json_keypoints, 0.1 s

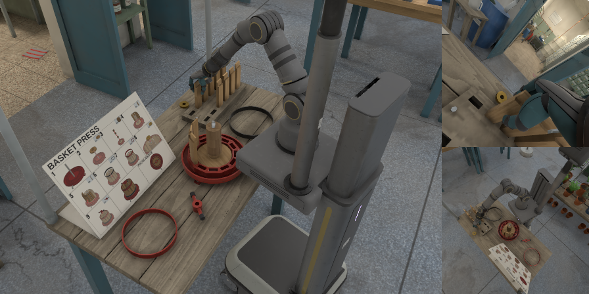R 570 -20 109, 0 0 -100, 98 22 0, 26, tips 13 20 104, 18 59 105, 4 58 105. Base. Camera -434 886 1108, 49 -51 -70, -72 -69 0
{"arm": {"points": [570.0, -19.2, 228.7, 547.2, -24.5, 108.8, 592.1, -14.6, 108.6], "thumb": [12.5, 20.0, 104.1], "index": [17.8, 58.7, 105.4], "middle": [3.7, 58.3, 105.1]}, "base": [0.0, 0.0, 0.000]}

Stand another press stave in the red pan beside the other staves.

{"arm": {"points": [570.0, -19.0, 227.0, 547.5, -24.4, 107.0, 592.3, -14.4, 106.9], "thumb": [12.7, 19.8, 104.1], "index": [17.8, 58.5, 106.0], "middle": [3.6, 58.9, 105.1]}, "base": [0.0, -0.1, 0.000]}
